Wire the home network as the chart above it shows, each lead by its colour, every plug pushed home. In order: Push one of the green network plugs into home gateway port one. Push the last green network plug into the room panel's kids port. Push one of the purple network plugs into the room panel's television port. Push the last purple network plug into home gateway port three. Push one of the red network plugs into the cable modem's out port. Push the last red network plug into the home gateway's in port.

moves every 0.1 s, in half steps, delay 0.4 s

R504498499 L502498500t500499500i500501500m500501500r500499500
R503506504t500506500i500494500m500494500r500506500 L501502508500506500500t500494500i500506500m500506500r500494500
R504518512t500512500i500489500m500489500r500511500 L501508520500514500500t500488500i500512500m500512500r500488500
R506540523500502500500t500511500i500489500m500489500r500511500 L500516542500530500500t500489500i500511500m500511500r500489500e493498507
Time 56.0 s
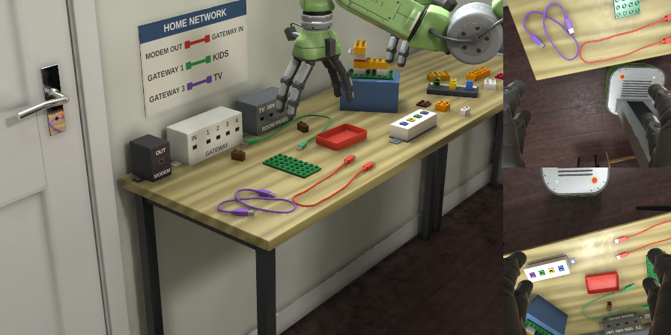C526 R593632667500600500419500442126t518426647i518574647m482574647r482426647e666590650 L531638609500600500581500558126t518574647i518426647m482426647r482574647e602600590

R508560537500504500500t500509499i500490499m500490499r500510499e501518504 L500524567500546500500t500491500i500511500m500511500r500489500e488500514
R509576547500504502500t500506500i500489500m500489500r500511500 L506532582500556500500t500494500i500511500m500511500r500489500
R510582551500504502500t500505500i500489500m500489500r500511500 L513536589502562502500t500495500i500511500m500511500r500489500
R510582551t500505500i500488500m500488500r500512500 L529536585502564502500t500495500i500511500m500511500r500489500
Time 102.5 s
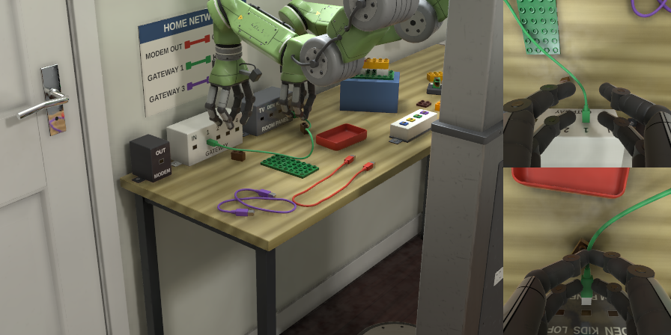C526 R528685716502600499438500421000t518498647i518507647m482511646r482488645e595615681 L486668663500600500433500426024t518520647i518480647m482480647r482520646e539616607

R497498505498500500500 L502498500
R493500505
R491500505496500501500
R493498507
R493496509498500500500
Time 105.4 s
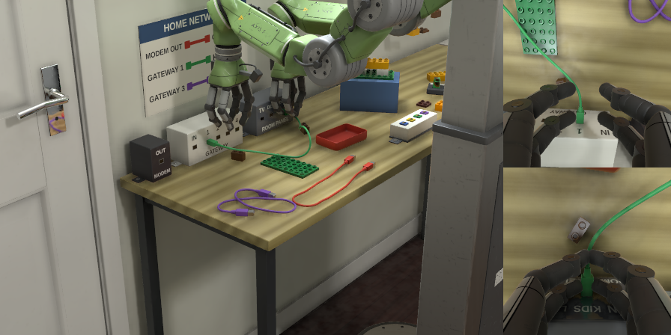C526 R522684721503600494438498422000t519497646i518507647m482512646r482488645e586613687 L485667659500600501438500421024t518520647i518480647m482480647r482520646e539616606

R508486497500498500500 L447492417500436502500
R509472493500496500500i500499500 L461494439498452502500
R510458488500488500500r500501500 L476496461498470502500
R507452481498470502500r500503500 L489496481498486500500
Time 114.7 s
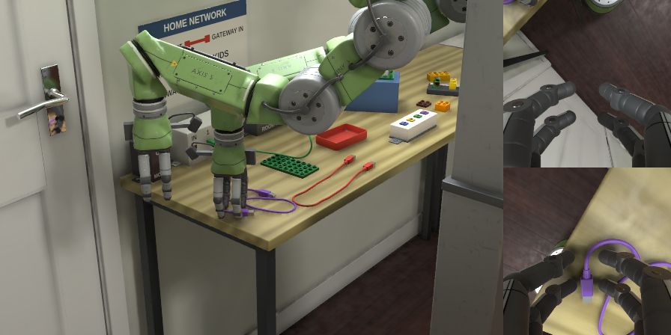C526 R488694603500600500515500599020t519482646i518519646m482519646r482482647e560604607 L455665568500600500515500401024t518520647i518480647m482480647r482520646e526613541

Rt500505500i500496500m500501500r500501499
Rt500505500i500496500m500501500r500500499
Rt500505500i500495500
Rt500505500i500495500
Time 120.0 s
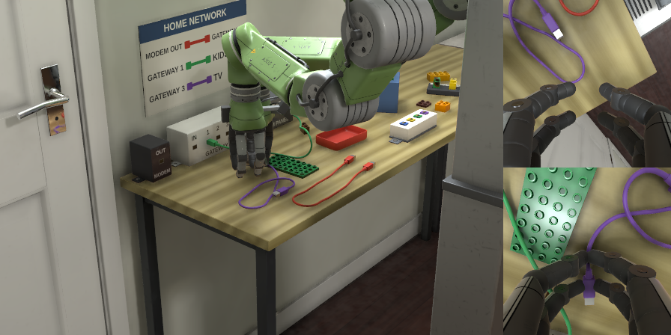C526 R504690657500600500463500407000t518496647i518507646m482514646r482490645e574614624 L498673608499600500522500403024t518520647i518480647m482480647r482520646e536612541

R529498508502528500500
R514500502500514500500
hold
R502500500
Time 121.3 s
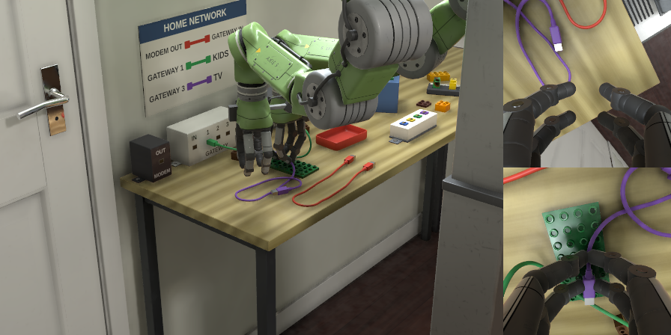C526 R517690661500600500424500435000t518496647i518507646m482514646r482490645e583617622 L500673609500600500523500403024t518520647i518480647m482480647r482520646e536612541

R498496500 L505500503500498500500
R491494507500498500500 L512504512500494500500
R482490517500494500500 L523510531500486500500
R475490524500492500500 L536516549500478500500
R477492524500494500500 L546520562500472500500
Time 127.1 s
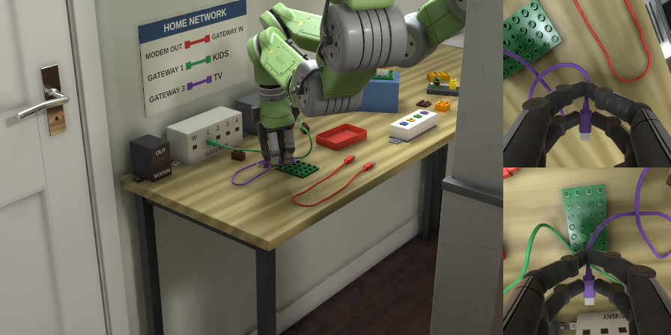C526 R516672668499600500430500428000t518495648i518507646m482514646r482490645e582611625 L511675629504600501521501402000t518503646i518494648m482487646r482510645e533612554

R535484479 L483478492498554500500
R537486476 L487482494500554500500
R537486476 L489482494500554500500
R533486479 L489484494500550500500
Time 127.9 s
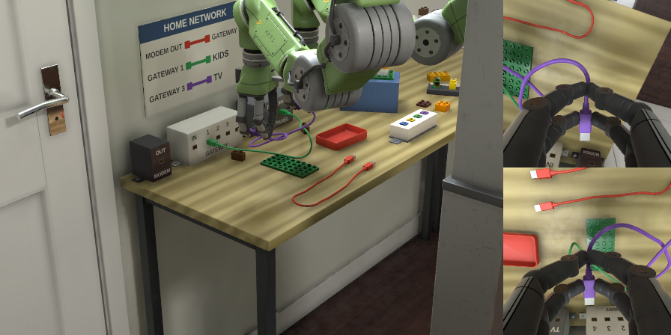C526 R530659663500600500433500425000t518495648i518507646m482514646r482490645e593610618 L502659624500600500447500415000t518503646i518494648m482487646r482510645e531610554

L502498500500500500500
hold
hold
hold
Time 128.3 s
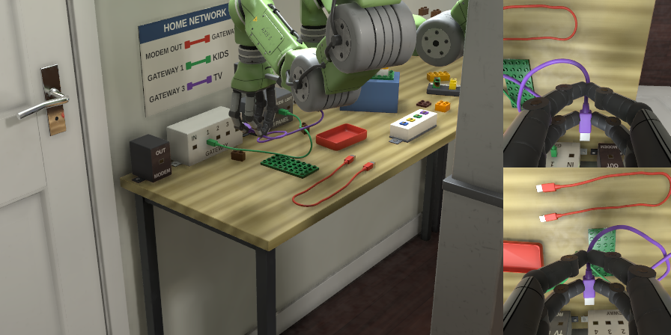C526 R533658661500600500433500425000t518495648i518507646m482514646r482490645e595609616 L500658623500600500433499425000t518503646i518494648m482487646r482510645e531610554

hold
B504493500
B510480500
B518466500
B524455500
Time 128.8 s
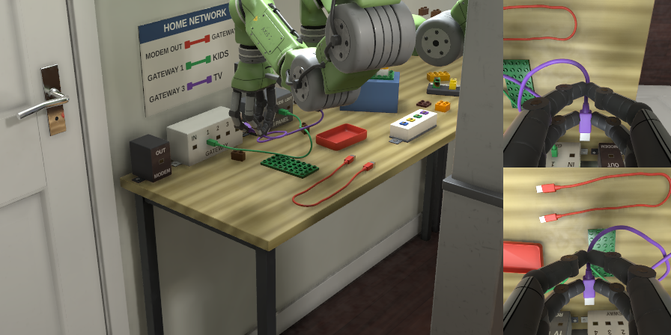C526 R533658661500600500433500425000t518495648i518507646m482514646r482490645e595609616 L500658623500600500434500425000t518503646i518494648m482487646r482510645e531609554

B528448500
B529445500
R500500502 B527448500
B523456501
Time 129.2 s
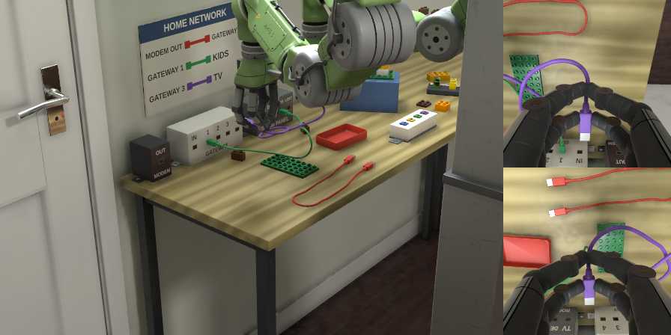C526 R536657672500600501433501425000t518495648i518507646m482514646r482490645e598609629 L503658635500600501434500425000t518503646i518494648m482487646r482510645e534609567

B517467501
B510481500
hold
hold
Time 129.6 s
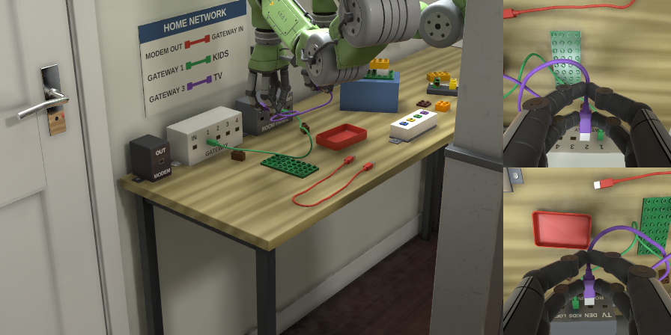C526 R543659698500600499434499425000t518495648i518507646m482514646r482490645e604609653 L510658661500600499434499425000t518503646i518494648m482487646r482510645e540609590

hold
hold
hold
hold
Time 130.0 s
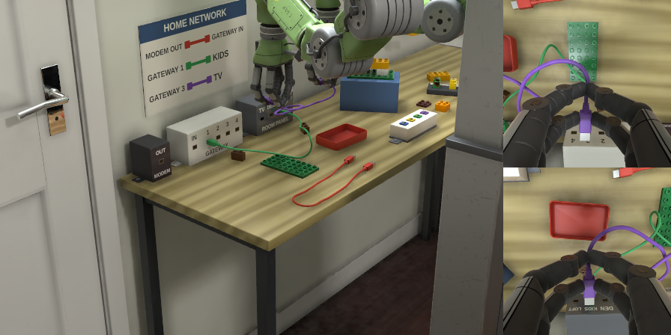C526 R544658702500600500434500425000t518495648i518507646m482514646r482490645e606609658 L511658665500600500434500425000t518503646i518494648m482487646r482510645e542610595

hold
hold
hold
hold
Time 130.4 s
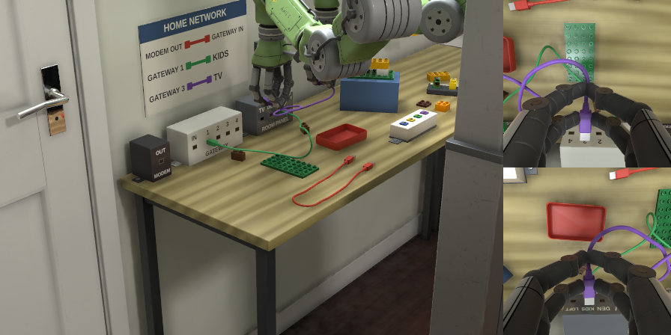C526 R543658702500600500433500425000t518495648i518507646m482514646r482490645e605609658 L510658665500600500434500425000t518503646i518494648m482487646r482510645e541609595

hold
hold
hold
hold
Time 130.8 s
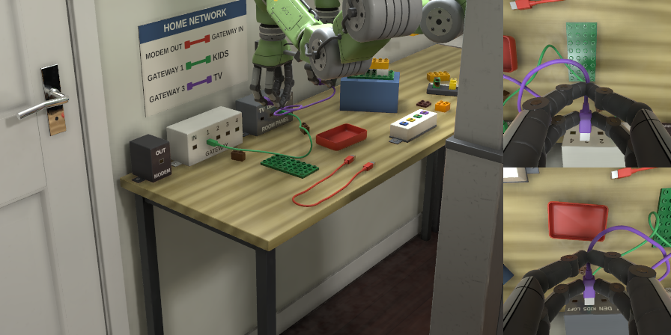C526 R544658702500600500434500425000t518495648i518507646m482514646r482490645e605609658 L511658665500600500434500425000t518503646i518494648m482487646r482510645e541609595

hold
hold
R487506496 L492512503500500498500
R469518495500502498500 L482528513
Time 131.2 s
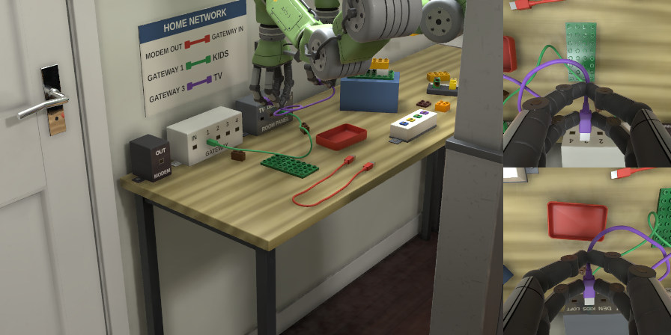C526 R544658702500600500434500425000t518495648i518507646m482514646r482490645e605609658 L511658665500600500434500425000t518503646i518494648m482487646r482510645e541609595

R444534492498502498500 L467552525497498494500
R426544491498502498500 L456568533495498493500
R426552495498502498500 L454576533495498495500
R437554501498502498500 L458574531497500496500
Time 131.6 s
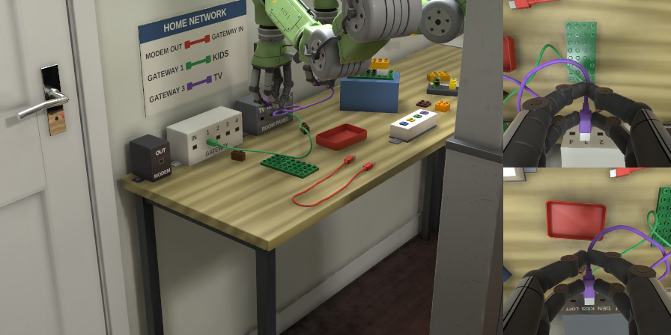C526 R542659702500600500433500425000t518495648i518507646m482514646r482490645e605610658 L510660665501600500434500425000t518503646i518494648m482487646r482510645e541610596

R457554508 L467566525
R472550512 L475554520
R486540512 L486540512
R491526509 L491526509500500502500
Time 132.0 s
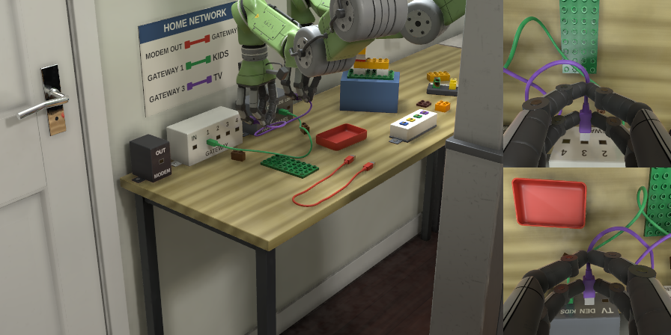C526 R527670701503600498432501427000t518495648i518507646m482514646r482490645e592612664 L500676673506600495435500424000t518503646i518494648m482487646r482510645e533611607

R497512505 L497514505
R500504500
hold
hold
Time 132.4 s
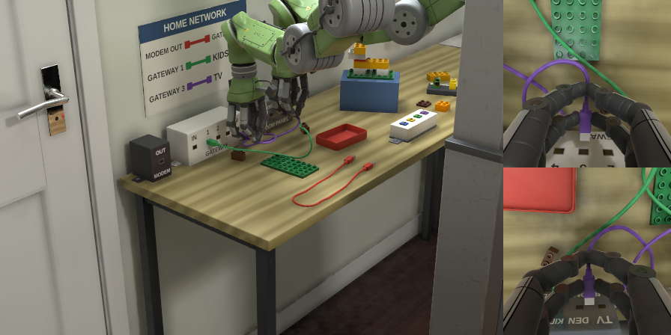C526 R522679704503600497432500427000t518495648i518507646m482514646r482490645e587613667 L496685676506600495434500425000t518503646i518494648m482487646r482510645e530611612

hold
L496496503
L493496505498500498500
L491496507497500496500
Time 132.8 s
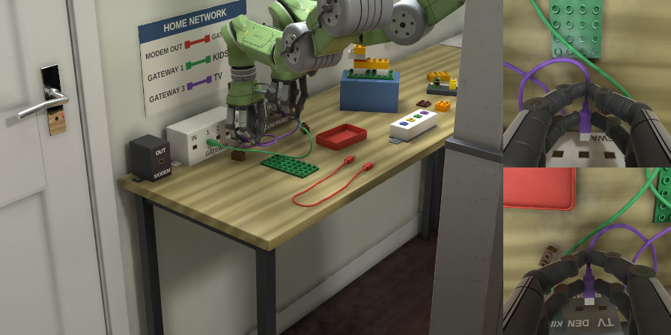C526 R522679704503600498432500427000t518495648i518507646m482514646r482490645e587613667 L496685676505600495434500425000t518503646i518494648m482487646r482510645e530611613

L493496507497500494500
L493496505497500494500
L491496505495500497500
L491496505
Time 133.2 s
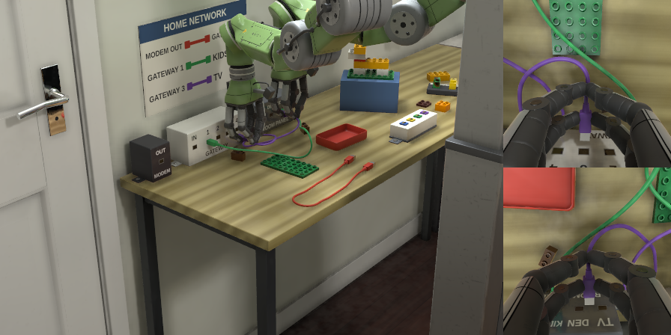C526 R522679704503600498432500427000t518495648i518507646m482514646r482490645e587613667 L495685678507600494434500425000t518503646i518494648m482487646r482510645e528610615

L493496505498500498500
L493496505
L491496507
L493498505
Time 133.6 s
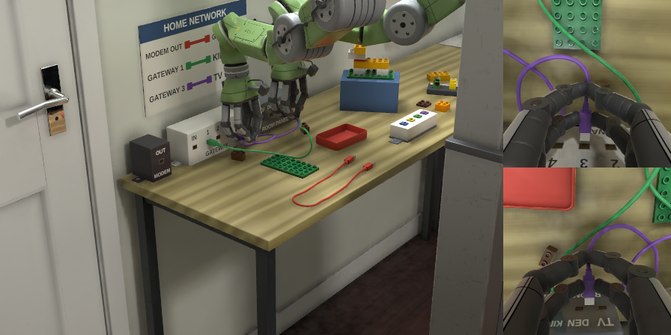C526 R522679704503600498432500427000t518495648i518507646m482514646r482490645e587613667 L493685679509599492434500425000t518503646i518494648m482487646r482510645e525607619

L493496507
L495496505505500503500
L494494503509500509500t500467475
L494494503510498511500
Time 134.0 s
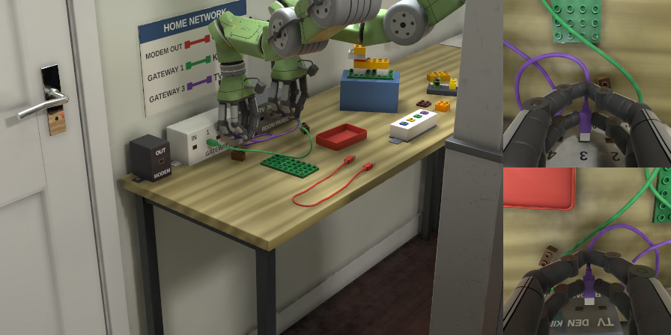C526 R522679704503600498432500427000t518495648i518507646m482514646r482490645e587613667 L491684681510599491434500425000t518503646i518494648m482487646r482510645e523605621

L493492507
L489490510
L487490510
L484490513
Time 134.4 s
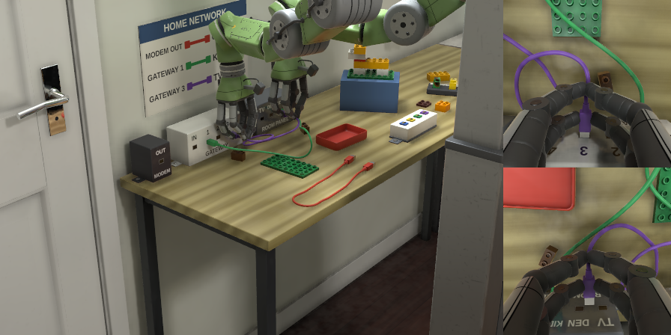C526 R522679704503600498432500427000t518495648i518507646m482514646r482490645e587613667 L490685681507600495434500425000t518503646i518494648m482487646r482510645e525607619

L482490515
L482490517
L482488515m500547465
L480488517
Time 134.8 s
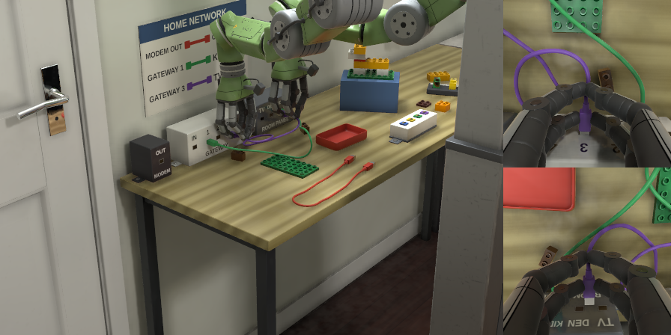C526 R522679704503600498432500427000t518495648i518507646m482514646r482490645e587613667 L489685682506600494434500424000t518503646i518494648m482487646r482510645e524606621

hold
L480486517
hold
hold
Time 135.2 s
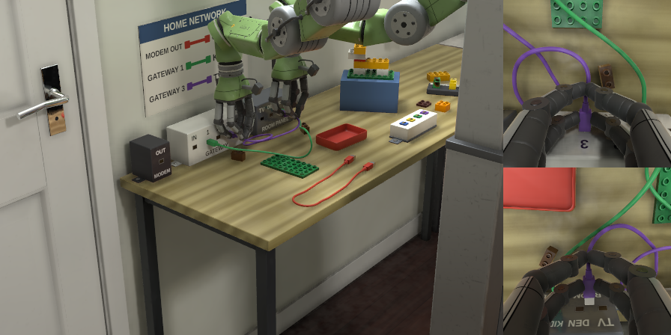C526 R522679704502600498432500427000t518495648i518507646m482514646r482490645e587613667 L489685683507600494434500425000t518503646i518494648m482487646r482510645e522605622

L482488513t500470477i500546461m500544468r500459470
L485490510505500503500t500485489i500528480m500529484r500475485
L491492507502500502500t500507498i500500495m500505497r500499498
L494494503t500516501i500486499m500494500r500510501
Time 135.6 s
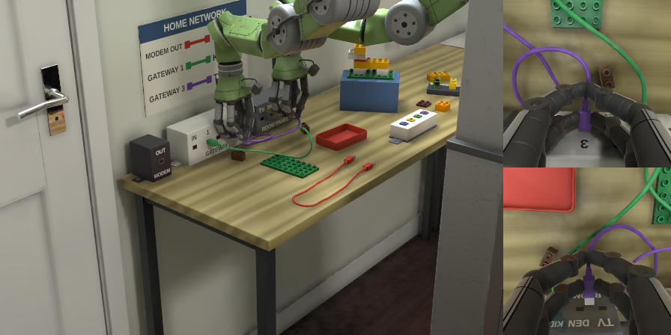C526 R522679704502600498432500427000t518495648i518507646m482514646r482490645e587613667 L489685683507600494434500425000t518503646i518494648m482487646r482510645e522604623

R498500500 L496496499500498500500t500517502i500483500m500493500r500511501
L503500493t500511502i500485502m500493501r500510502
R502498498 L507494493t500503501i500494501r500504501
L509486493i500500501
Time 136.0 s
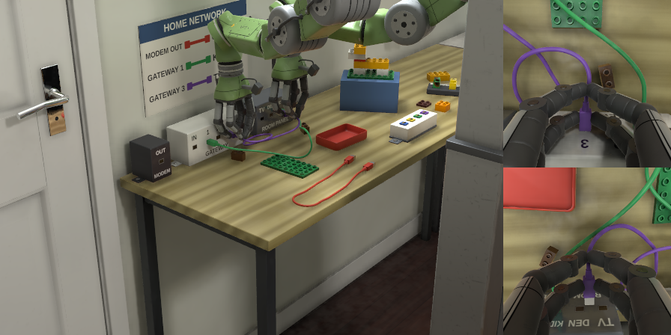C526 R522679704503600498432500427000t518495648i518507646m482514646r482490645e587613667 L488684683507600494434500425002t518510645i518492645m482485646r482513645e522605622

R495506495 L510468486t500499500m500501500r500499500
R485516492 L511454476502500502500i500501500
R474524492 L506440459505500505500r500499500
R472524490 L502438443507500509500m500501500
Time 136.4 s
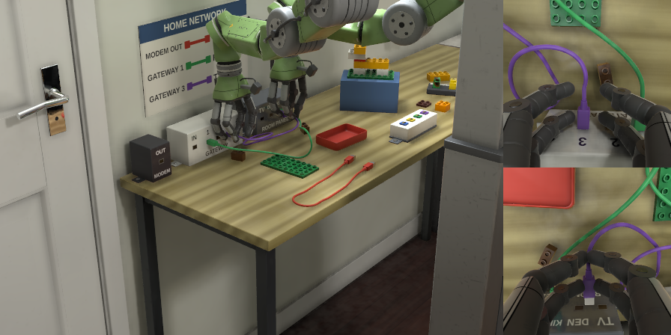C526 R521679704503600498432500427000t518495648i518507646m482514646r482490645e587613667 L488683683507600494435500424026t518520647i518479647m482478647r482521647e523605621

R481516493 L498448444507500509500
L497462456505500505500
R502500498 L498480476503500504500
hold
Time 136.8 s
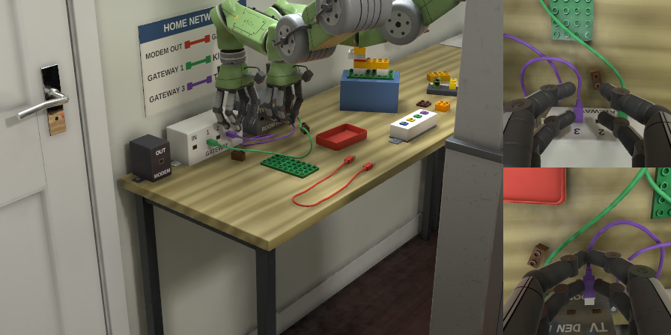C526 R517684703503600497432500427000t518495648i518507646m482514646r482490645e583612668 L490673675503600498435500424024t518520647i518480647m482479647r482520647e529608611

L502500500
hold
hold
hold
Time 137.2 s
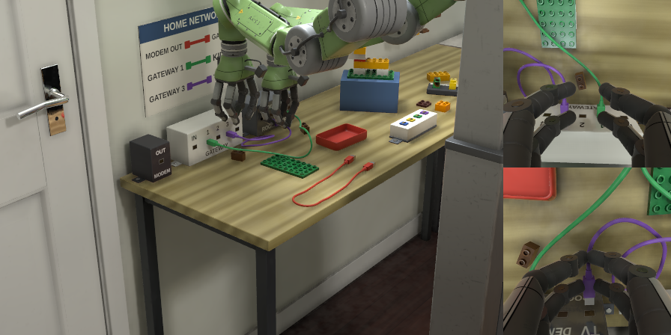C526 R516685702503600498432500427000t518495648i518507646m482514646r482490645e582612668 L489668670500600501434501424024t518520647i518480647m482480647r482520647e531610605

hold
R500498500
R494498503
R493498507
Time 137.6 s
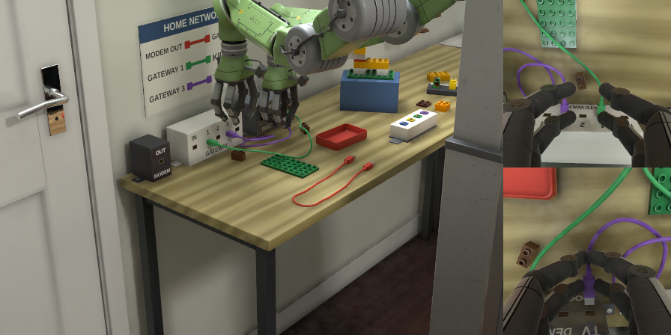C526 R516685702503600498432500427000t518495648i518507646m482514646r482490645e583613668 L489668670500600501435500424024t518520647i518480647m482480647r482520647e531610605

R491498507
R491498507
R493498505
R493498507502500502500
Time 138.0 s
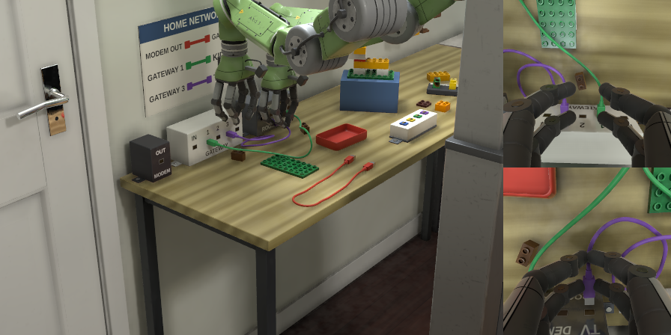C526 R515685703503600498432500427000t518495648i518507646m482514646r482490645e582612668 L489668670500600501435500424024t518520647i518480647m482480647r482520647e531610605

R493498507
R493498507
R493496507
R491494507
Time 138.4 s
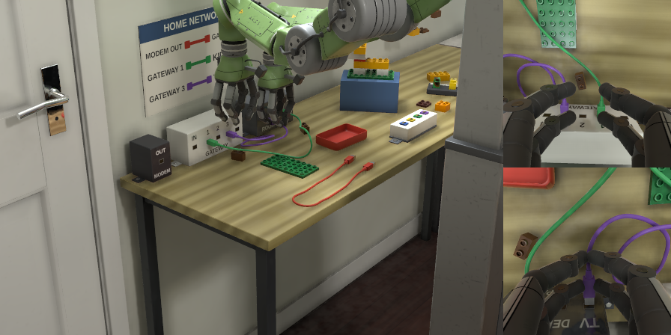C526 R513685705502600498432500427000t518495648i518507646m482514646r482490645e579611670 L489668670500600501435500424024t518520647i518480647m482480647r482520647e531610605

R489494508
R489496508
R487494510
R486494512
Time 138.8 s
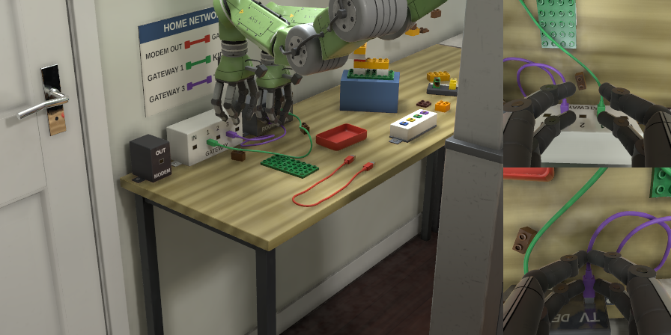C526 R512685706502600498432500427000t518495648i518507646m482514646r482490645e578610671 L489668670500600501435500424024t518520647i518480647m482480647r482520647e531610605

R486496512
R486494512
R482494515
R478494517
